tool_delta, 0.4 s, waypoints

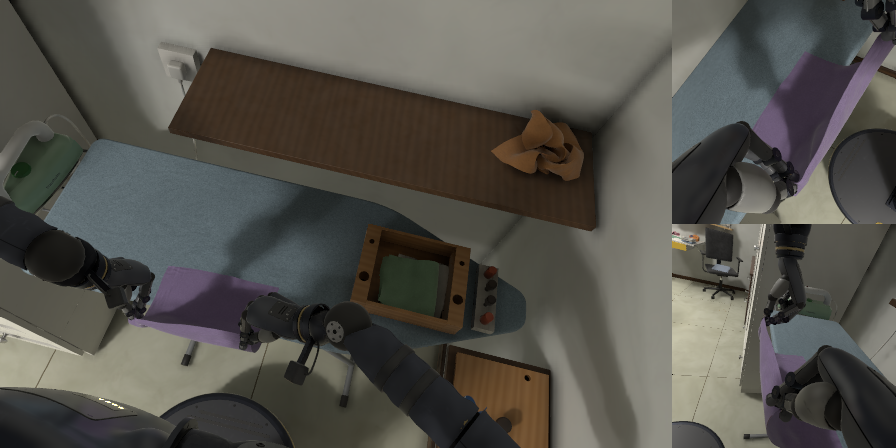R -101 820 193, -38 90 -20, -78 -20 59, 0, tips 16 53 123, 26 49 125, 6 41 120, -10 43 56, -22 42 51. L -315 827 245, -14 90 -41, -56 -42 -72, 0, tips 15 -42 124, 23 -50 126, 6 -47 125, -11 -43 56, -22 -41 51. Base. Camera 1833, 6 88 47, 100 -7 0

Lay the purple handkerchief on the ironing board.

R427530491504511504500t502518491i493489495m499499499r500500500l500500500 L473437477484501501500t503476490i497512495m499511494r500500500l500500500 B500500500
